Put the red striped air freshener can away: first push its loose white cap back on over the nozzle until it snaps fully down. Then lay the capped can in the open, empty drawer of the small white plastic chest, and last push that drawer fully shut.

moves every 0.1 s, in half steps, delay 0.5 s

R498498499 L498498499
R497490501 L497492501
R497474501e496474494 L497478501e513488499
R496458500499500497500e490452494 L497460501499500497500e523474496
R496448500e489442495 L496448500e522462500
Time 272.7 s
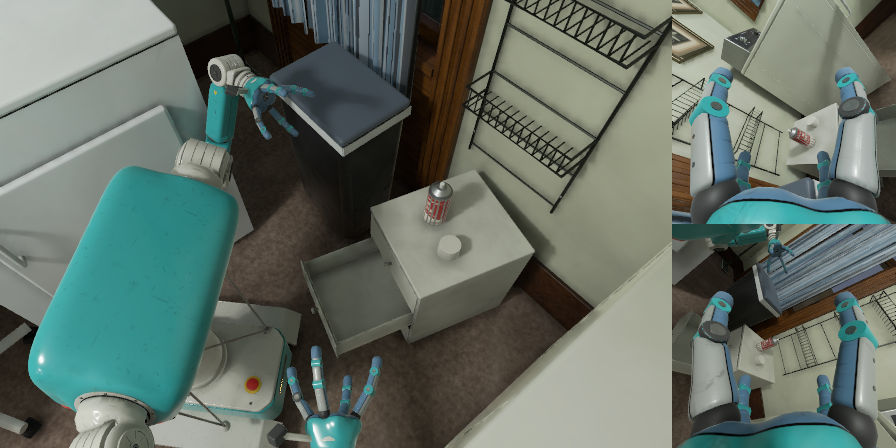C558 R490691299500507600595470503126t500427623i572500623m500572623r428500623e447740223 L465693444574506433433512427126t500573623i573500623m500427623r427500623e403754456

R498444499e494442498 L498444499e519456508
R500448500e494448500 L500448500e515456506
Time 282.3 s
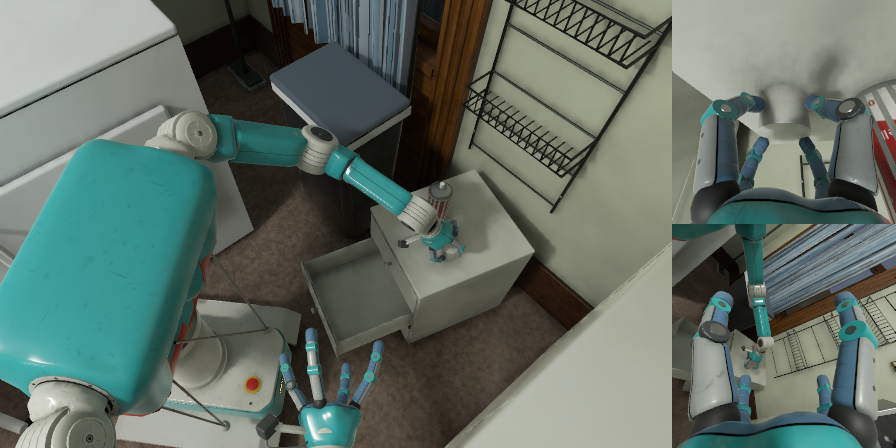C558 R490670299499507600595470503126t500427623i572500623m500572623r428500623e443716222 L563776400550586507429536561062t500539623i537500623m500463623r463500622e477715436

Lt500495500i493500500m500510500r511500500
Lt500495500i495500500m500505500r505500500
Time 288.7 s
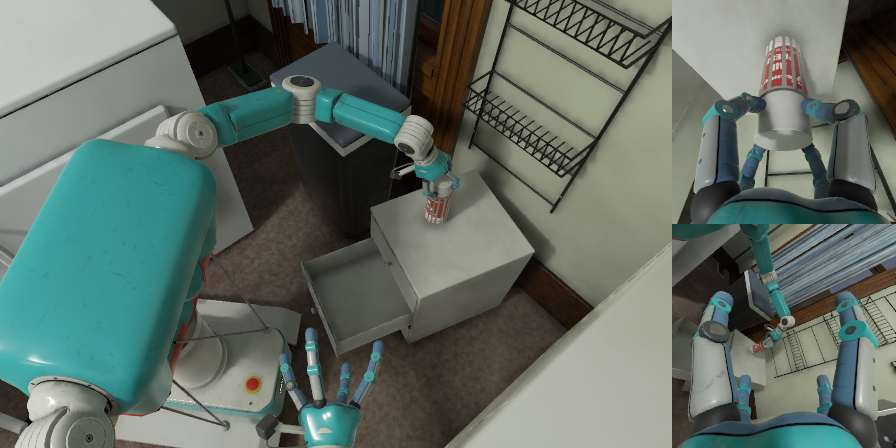C558 R490671299499507600596470503126t500427623i572500623m500572623r428500623e443716222 L557745429543590506427531560053t500533622i534500622m500466622r467500622e470697461

Lt500503500i502500500m500498500r498500500
Lt500503500i503500500m500497500r497500500
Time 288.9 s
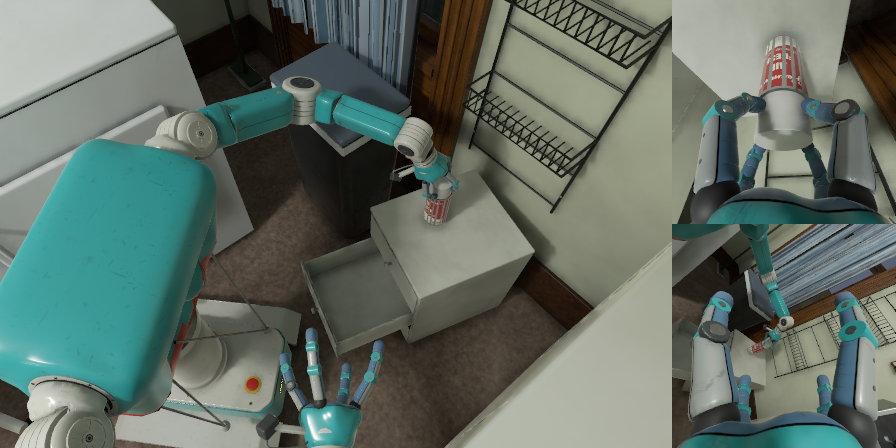C558 R490671299499507600596471503126t500427623i572500623m500572623r428500623e443716222 L557746429543590505427531560053t500533622i534500622m500466622r467500622e470698461

Lt500503500
Lm500498500
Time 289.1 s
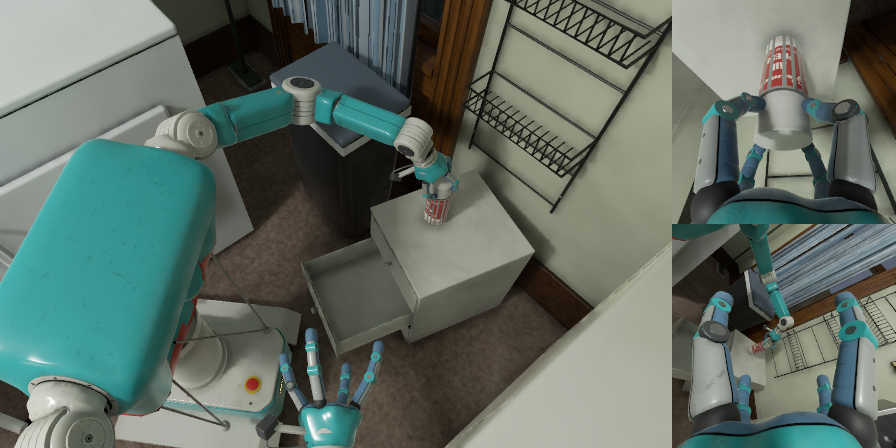C558 R490671299499507600596470503126t500427623i572500623m500572623r428500623e443716222 L557746429543590505427531560055t500534622i535500623m500465622r466500622e470698461

L497498501501500498500t500504500i503500500m500496500r496500500
L496500500501500492500t500512500i512500500m500486500r488500500
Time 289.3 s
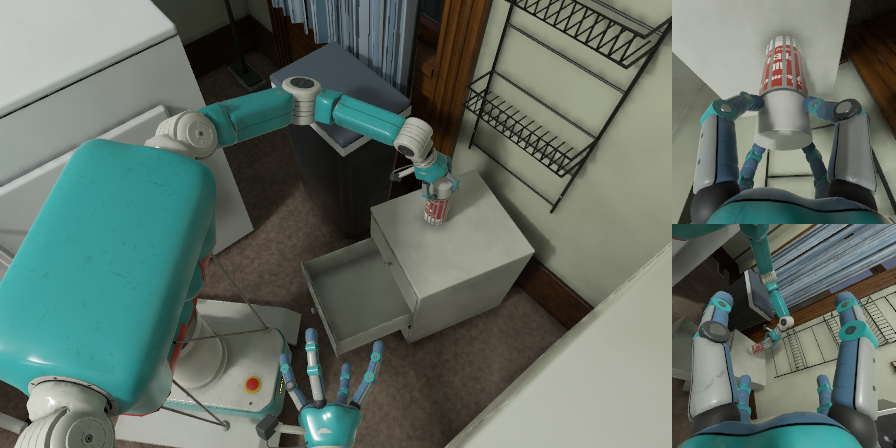C558 R490671299499507600596471503126t500427623i572500623m500572623r428500623e443716222 L557746429543590505427531560059t500536622i537500623m500463622r464500622e470698461

L494502500502500484500t500520501i520500501m500475500r480500501
L494506500505498476500t500524501i525500501m500474500r475500501
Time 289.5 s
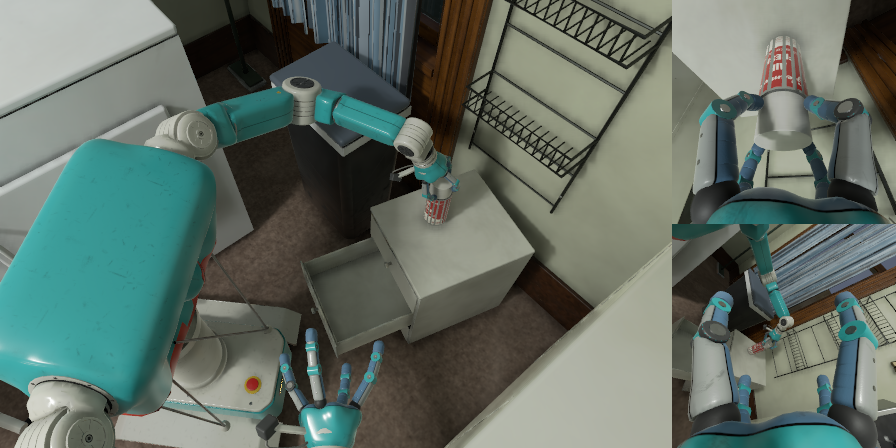C558 R490671299499507600596471503126t500427623i572500623m500572623r428500623e443716222 L557746429543590505427531560062t500537622i538500623m500462622r462500622e470698461

L492512499506498470500i519500500m500483500
L488522497507500466500m500494500
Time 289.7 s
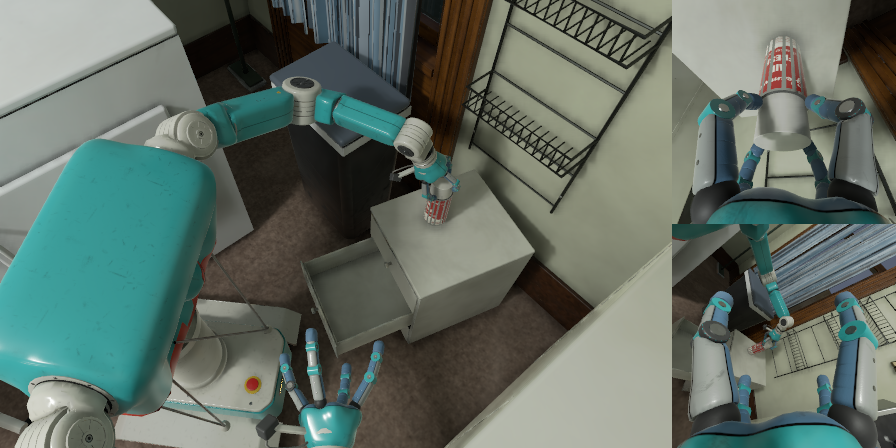C558 R490671299499507600596471503126t500427623i572500623m500572623r428500623e443716222 L557746429543590506427531560065t500539622i539500623m500460622r462500622e470698461

L488532497506502464500
L489544495505502465500
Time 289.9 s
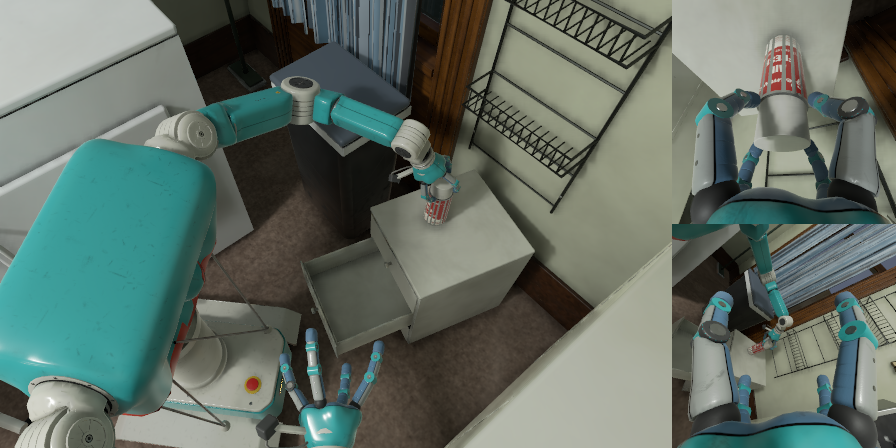C558 R490671299499507600596471503126t500427623i572500623m500572623r428500623e443716222 L557746429546588506428534561078t500545623i544500623m500453623r456500623e469698461

L488552497505500465500
L492556499505500465500
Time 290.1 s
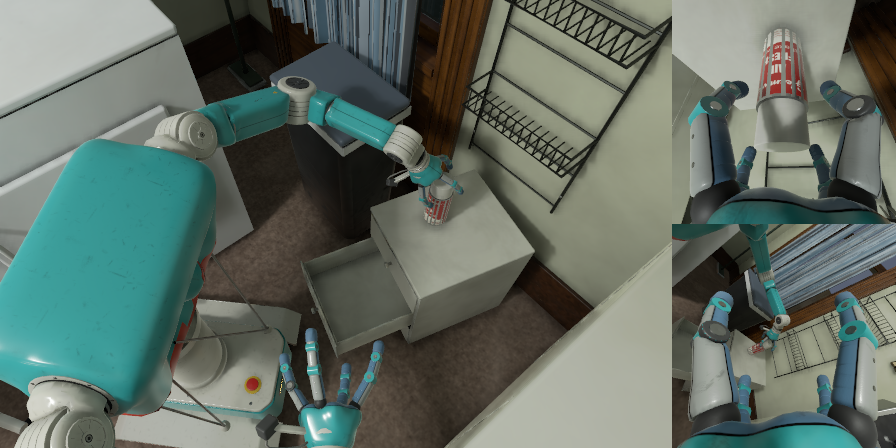C558 R490671299499507600596471503126t500427623i572500623m500572623r428500623e443716222 L556747429554583508431539561111t500561624i560500624m500436623r440500624e466700463

L497556501506500468500
L507550503505500478500
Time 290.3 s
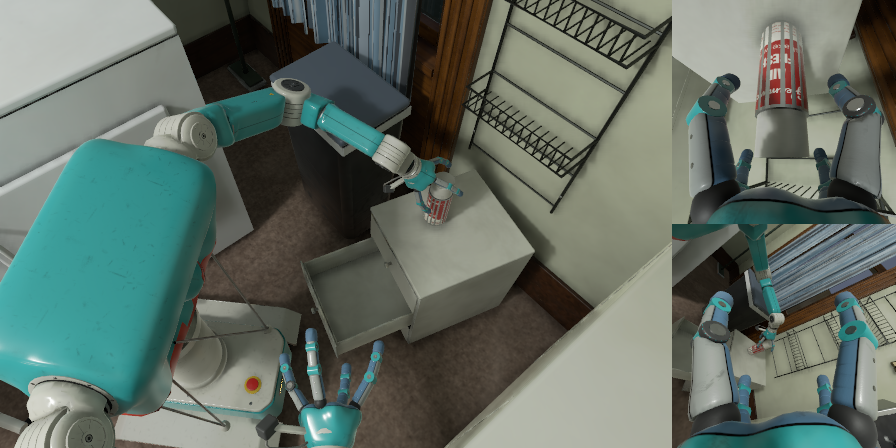C558 R490671299499507600596471503126t500427623i572500623m500572623r428500623e443716222 L555751429567573510438548562119t500566624i566500624m500433623r434500624e460705465

L518540503503500488500
L522526505
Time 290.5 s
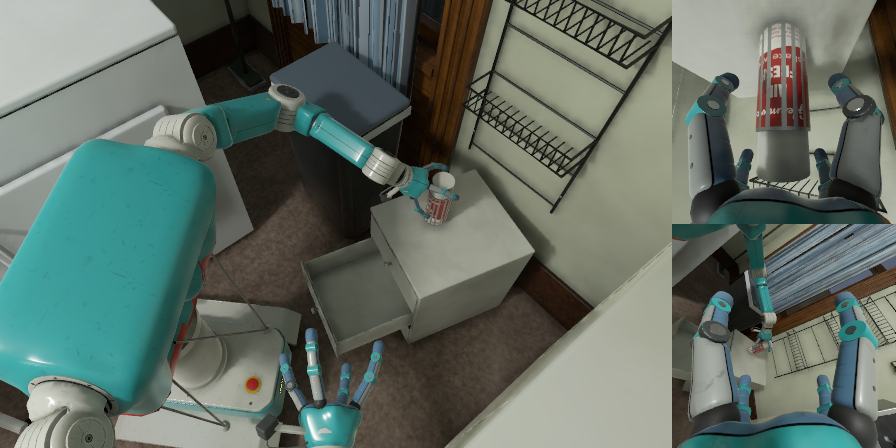C558 R490671299499507600596471503126t500427623i572500623m500572623r428500623e443716222 L555755428574567511443553563119t500566624i566500623m500433623r434500624e458708465

L518516503
L512506503
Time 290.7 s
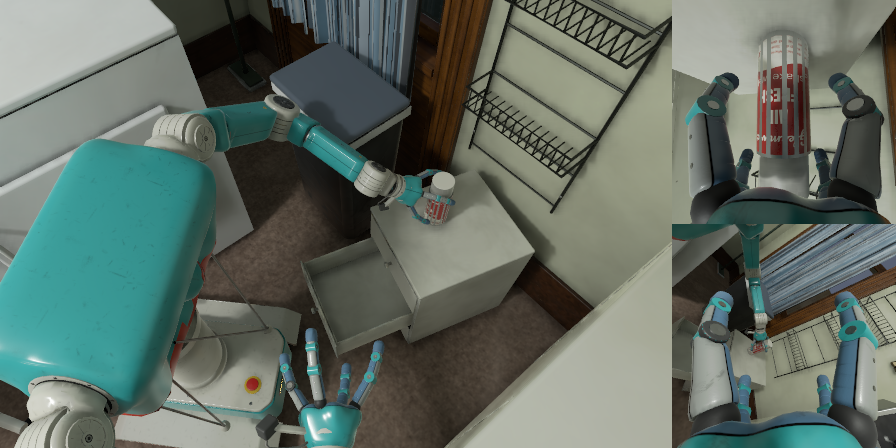C558 R490671299499507600596471503126t500427623i572500623m500572623r428500623e443716222 L554761428581557512450558564119t500566624i566500623m500433623r434500624e453715464

hold
hold
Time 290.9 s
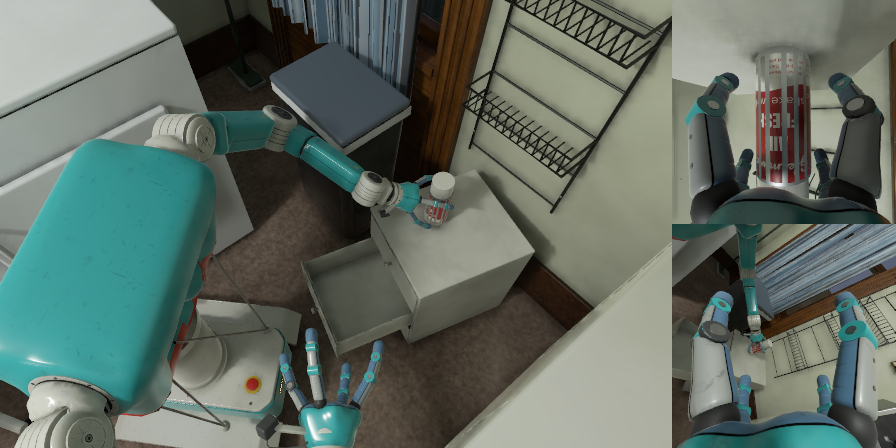C558 R490671299499507600596471503126t500427623i572500623m500572623r428500623e443716222 L556767429585551513454561565119t500566624i567500623m500433623r434500624e450720461

hold
L503498499t500499500i499500500m500502500r501500500
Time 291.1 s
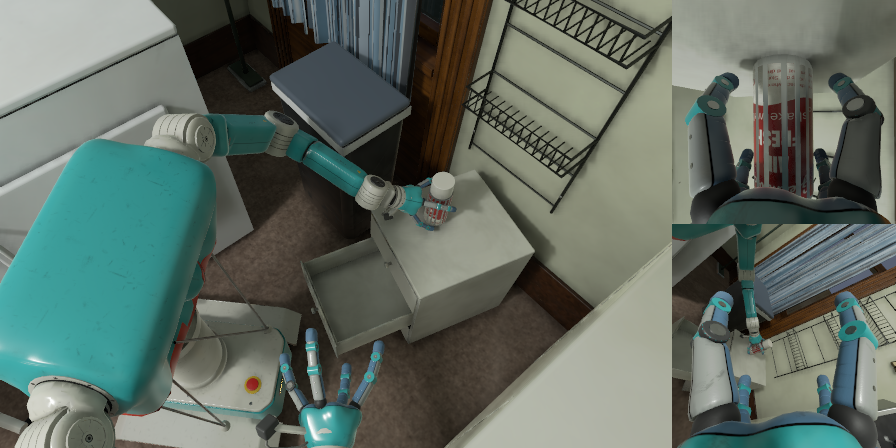C558 R490671299499507600596471503126t500427623i572500623m500572623r428500623e443716222 L558769429586550513455561565119t500566624i567500623m500433623r434500624e451723458

L505498498t500490502i486500503m500514503r513500503
L503496497t500497500i497500500m500503500r502500500
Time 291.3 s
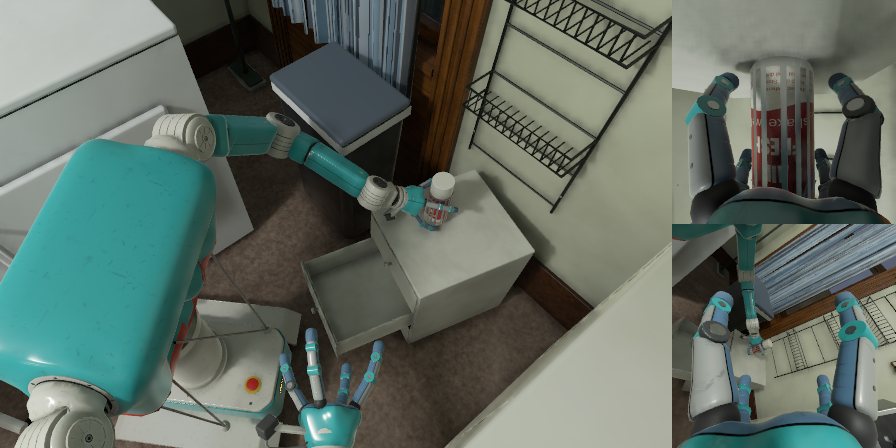C558 R490671299499507600596471503126t500427623i572500623m500572623r428500623e443716222 L559770429586550513455561565119t500566624i567500623m500433623r434500624e452723457

Lt500490499i491500499m500509499r509500499
Li494500498m500507498r506500498
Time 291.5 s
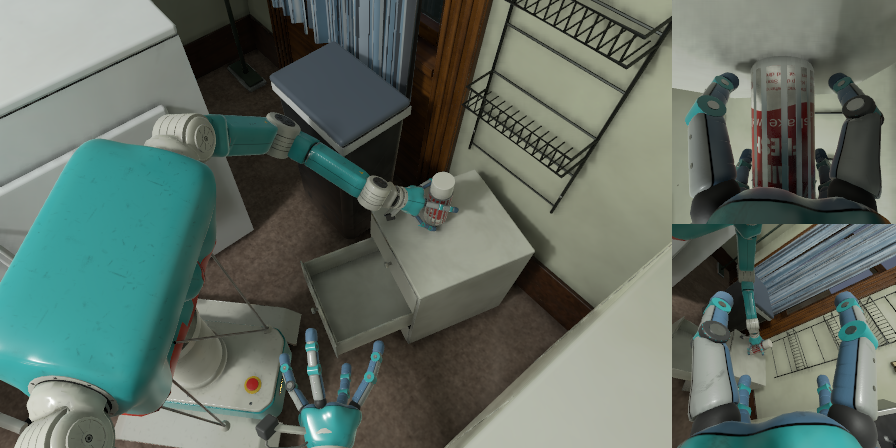C558 R490671299499507600596471503126t500427623i572500623m500572623r428500623e443716222 L559770429586550513455561565119t500566624i567500623m500433623r434500624e452723457

Lt500493499i492500499m500509499r508500499
Lt500494500i489500500m500511500r510500500
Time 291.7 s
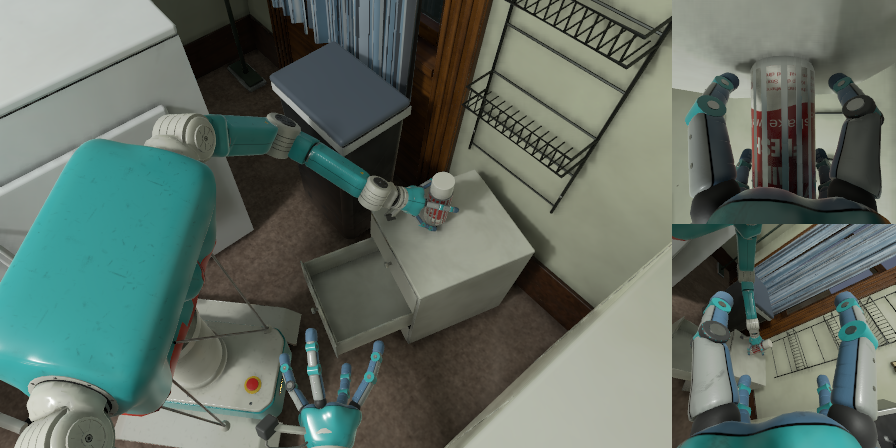C558 R490671299499507600596471503126t500427623i572500623m500572623r428500623e443716222 L560770429586550513454561565114t500564624i564500624m500436624r436500624e453723456

Lt500494500i488500500m500512500r511500500
Lt500493500i488500500m500512500r511500500
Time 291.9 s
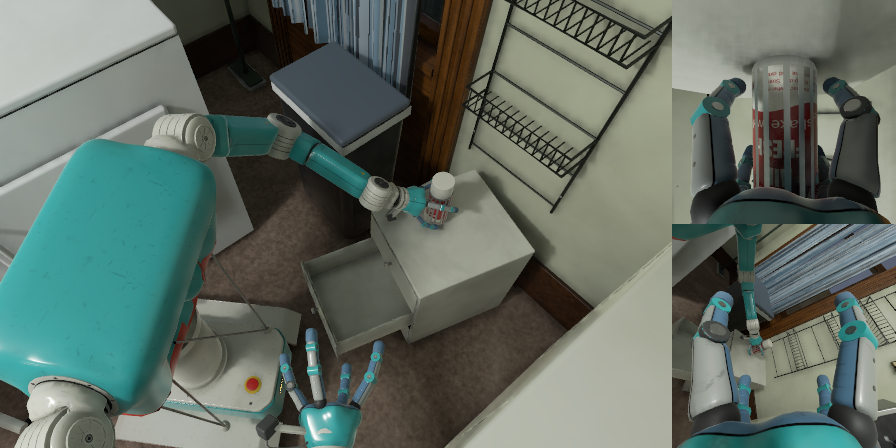C558 R490671299499507600596471503126t500427623i572500623m500572623r428500623e443716222 L560770429586550513454561565106t500560624i560500624m500440624r440500624e453723456

Lt500506500i502500500m500512500r507500500
Lt500493500i485500498m500513498r513500498
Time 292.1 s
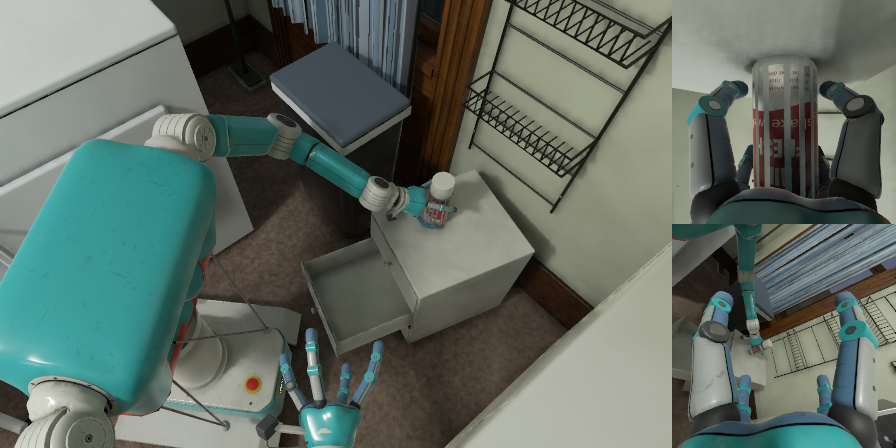C558 R490671299499507600596471503126t500427623i572500623m500572623r428500623e443716222 L560770429586550513454561565096t500555623i555500623m500445623r445500623e453723456

Lt500476497i464500491m500530491r531500492
Lt500461490i448500478m500544477r547500478
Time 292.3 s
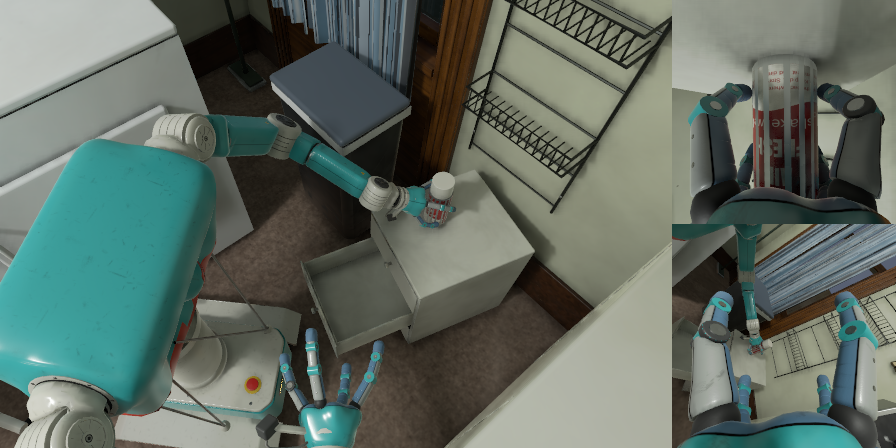C558 R490671299499507600596471503126t500427623i572500623m500572623r428500623e443716222 L560770429586550513454561565088t500553623i550500623m500451623r449500623e453723456

Lt500462490i448500477m500544476r546500478
hold
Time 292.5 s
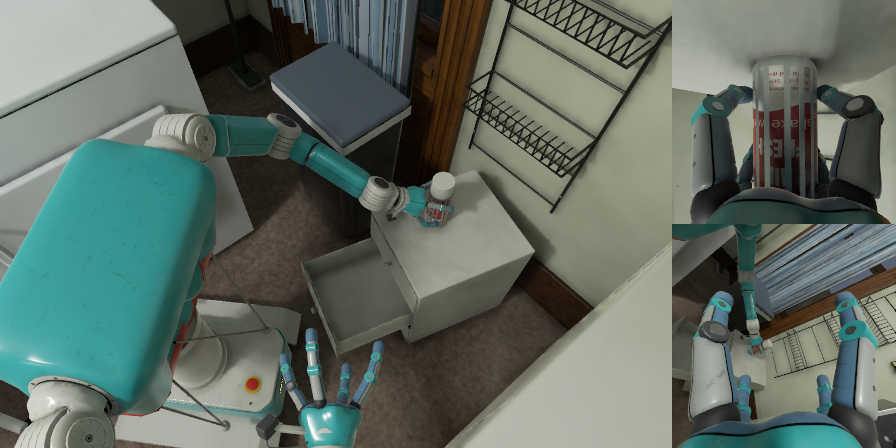C558 R490671299499507600596471503126t500427623i572500623m500572623r428500623e443716222 L560770429586550513454561565080t500551623i549500623m500458623r455500623e453723456

hold
Lr543500479
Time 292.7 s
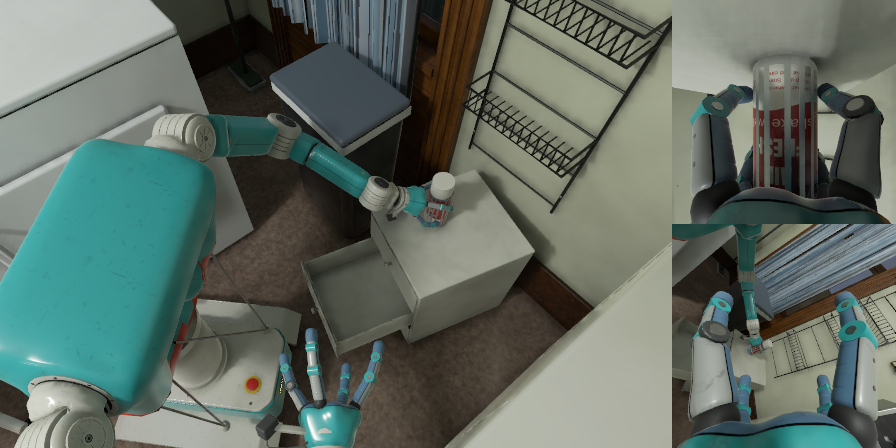C558 R490671299499507600596471503126t500427623i572500623m500572623r428500623e443716222 L560770429586550513454561565075t500551623i547500623m500462623r459500623e453723456

L496498498
L489488495502502501500e499490513
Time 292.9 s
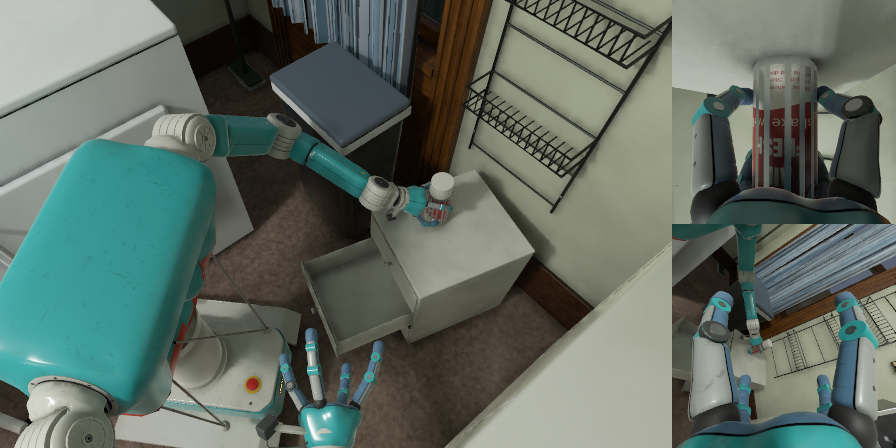C558 R490671299499507600596470503126t500427623i572500623m500572623r428500623e443716222 L560770429586550513454561565072t500549623i546500623m500463622r461500622e453723456

L480476492505506504500
L469458485510510506500
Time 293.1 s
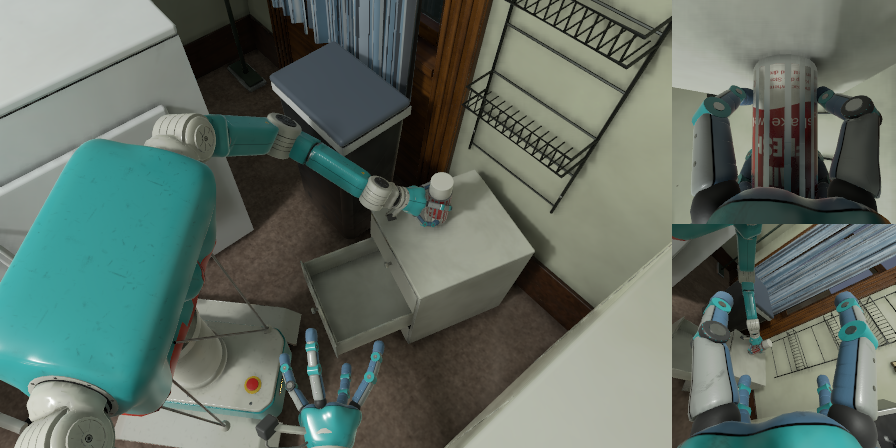C558 R490671299499507600596471503126t500427623i572500623m500572623r428500623e443716222 L560770429586550513454561565072t500549623i546500623m500464622r461500622e453723456

L458450481513516510500
L456462482517520516500
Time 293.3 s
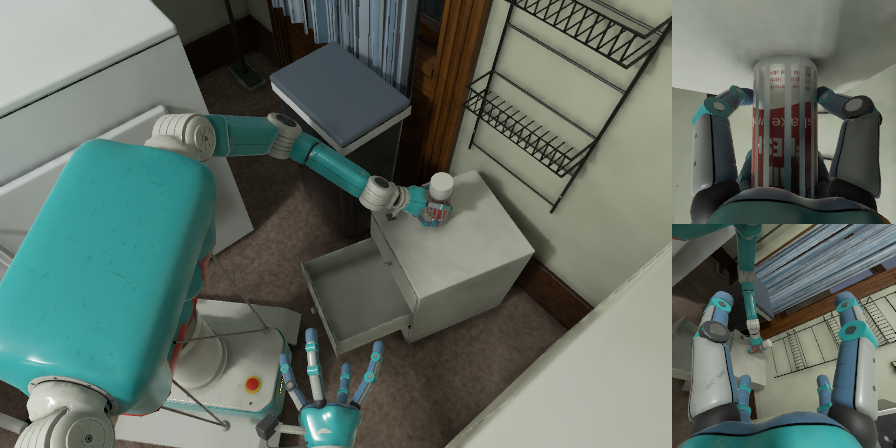C558 R490671299499507600596471503126t500427623i572500623m500572623r428500623e443716222 L560770429586550513454561565072t500549623i546500623m500464622r461500622e453723456

L461474484521522517500
L464484483523524518500
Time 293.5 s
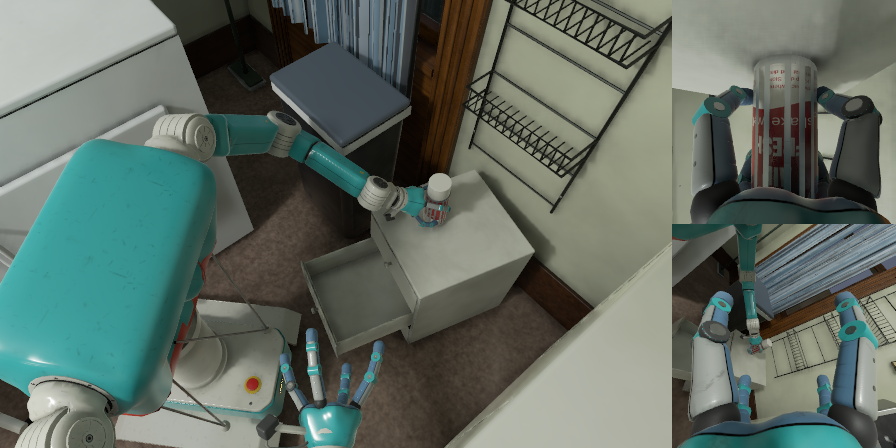C558 R490671299499507600596471503126t500427623i572500623m500572623r428500623e443717222 L558770428585551512454560566072t500549623i546500623m500464622r462500622e453722457

L465488486522524520500
L467490486520524519500
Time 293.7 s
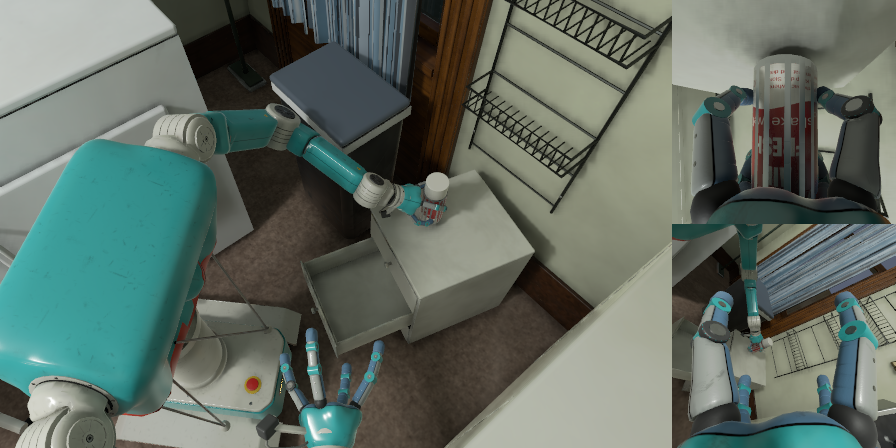C558 R490671299499507600596471503126t500427623i572500623m500572623r428500623e443716222 L555765426584553511456556570072t500549623i546500623m500464622r462500622e452719460

L467492486520524519500
L467494486522524520500i449499477m501542477r542499479
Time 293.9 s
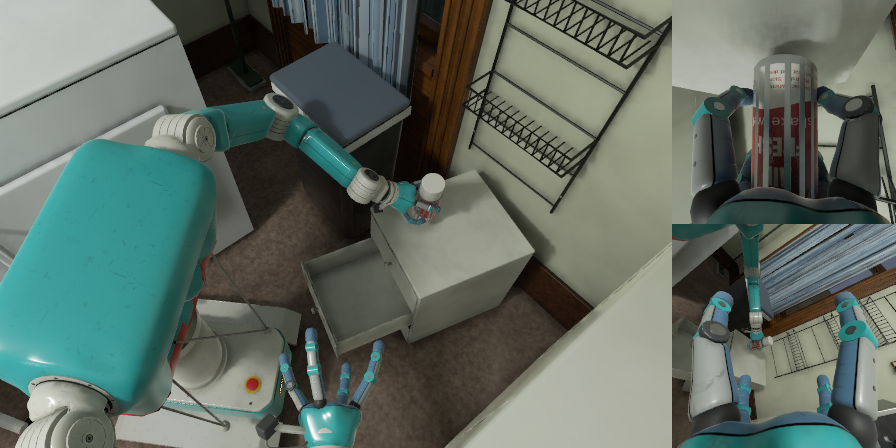C558 R490671299499507600596470503126t500427623i572500623m500572623r428500623e443716222 L550762424581558508458548577072t500549623i546500623m500464622r462500622e452715465

L467494486522524520500i449499477m501542477r542499479
L467494485521524517500i449499477m501542477r542499479
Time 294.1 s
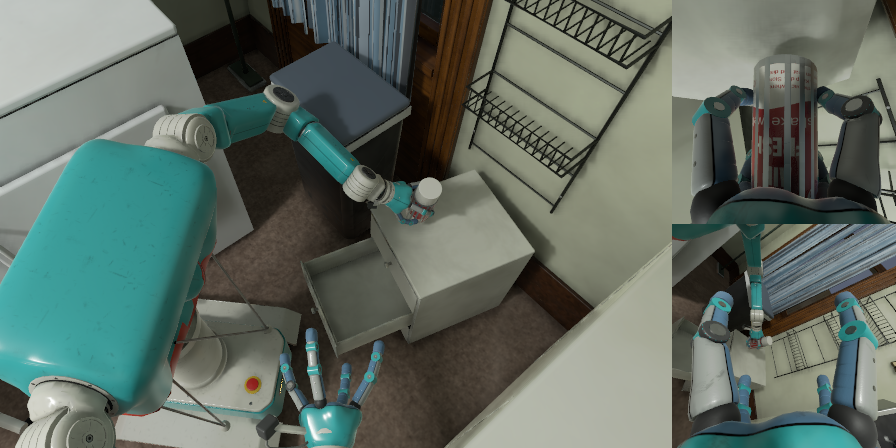C558 R490671299499507600596471503126t500427623i572500623m500572623r428500623e443716222 L546761423578562506463538585072t500549623i546500623m500464622r462500622e453710467

L467496485521524517500i449499477m502542477r542499479
L467498485520524519500i449499477m502542477r542499479
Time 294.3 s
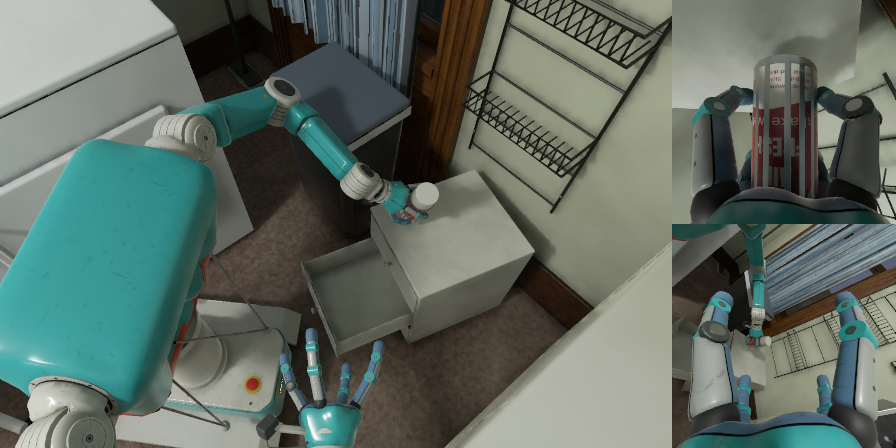C558 R490671299499507600596471503126t500427623i572500623m500572623r428500623e443716222 L542761421574567505468529590072t500549623i546500623m500464622r462500622e454706469

L467498486522524520500i449499477m502542477r542499479
L465498486522524520500i449499477m502542477r542499479
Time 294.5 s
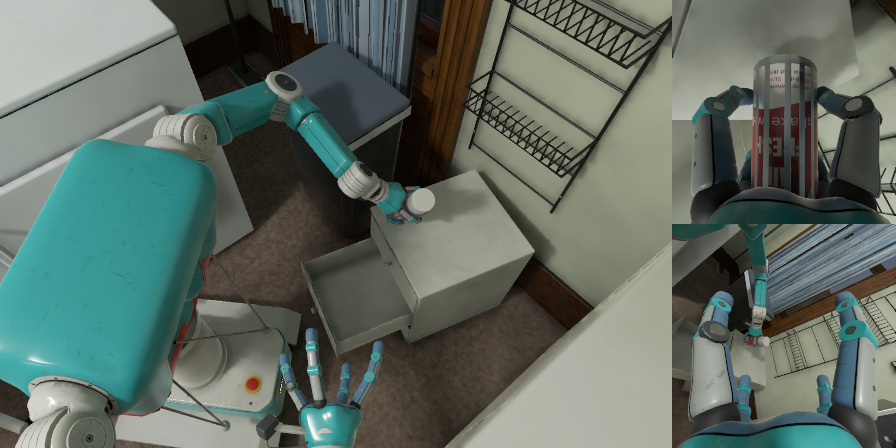C558 R490671299499507600596471503126t500427623i572500623m500572623r428500623e443716222 L539761420569572504475519595072t500549623i546500623m500464622r462500622e455703470

L467500485520524519500i449499477m502542477r542499479
L467500485521524517500i449499477m502542477r542499479
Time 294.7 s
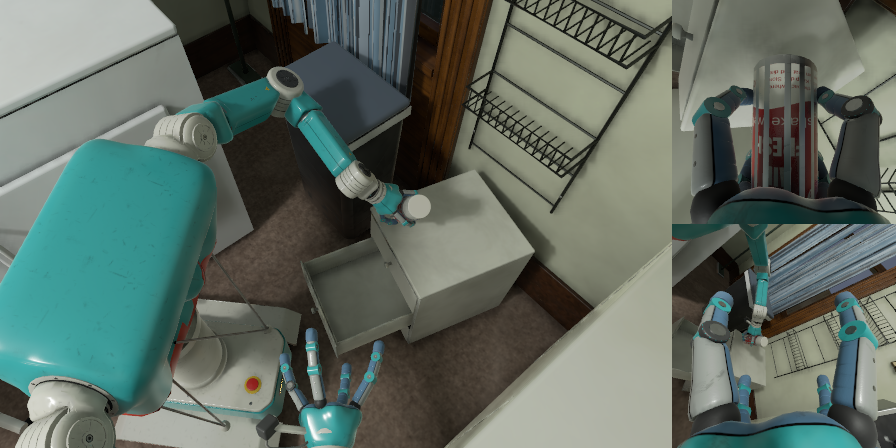C558 R490671299499507600596471503126t500427623i572500623m500572623r428500623e443716222 L534761418564577504485507599072t500549623i546500623m500464622r462500622e457699471

L467502485521524517500i449499477m502542477r542499479
L466502484522524520500t500464490i449499476m502542477r542499479
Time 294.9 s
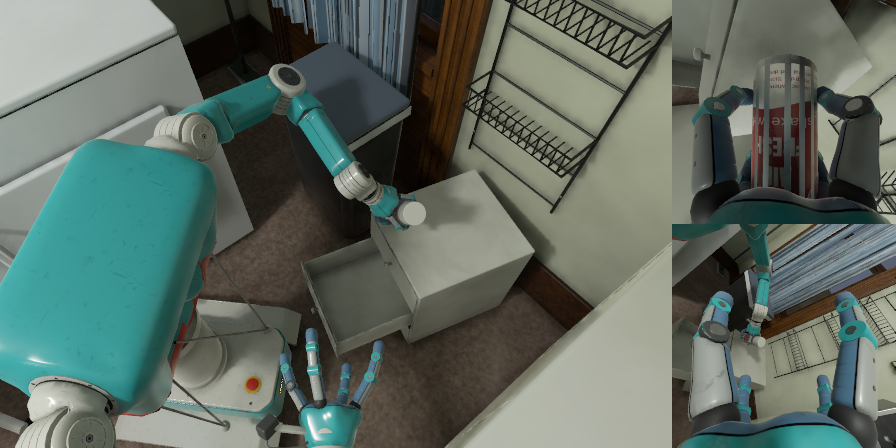C558 R490671299499507600596471503126t500427623i572500623m500572623r428500623e443716222 L532762417559580505491501600072t500549623i546500623m500464622r462500622e458698471

L467504485522524520500i449499476m502542477r542499479
L467506485520524519500i449499476m502542477r542499479
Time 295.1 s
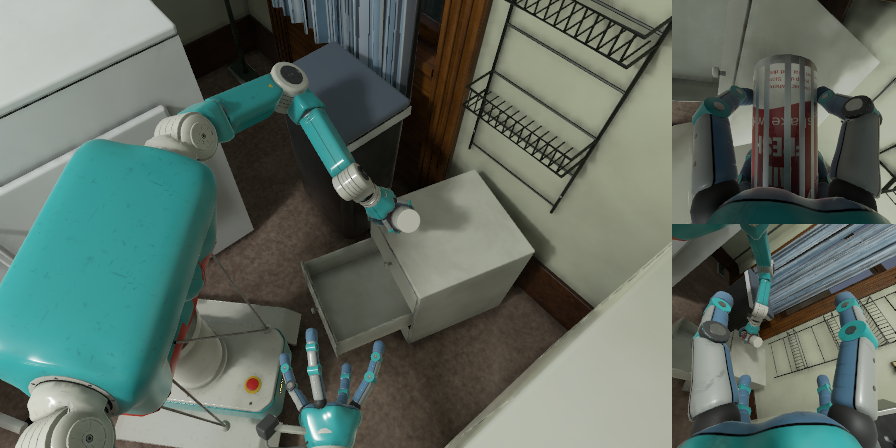C558 R490671299499507600596471503126t500427623i572500623m500572623r428500623e443716222 L528762415554584506500492600072t500549623i546500623m500464622r462500622e460696470

L466508484521522517500i449499476m502542477r542499479
L466512484521524517500i449499476m503542477r542499479
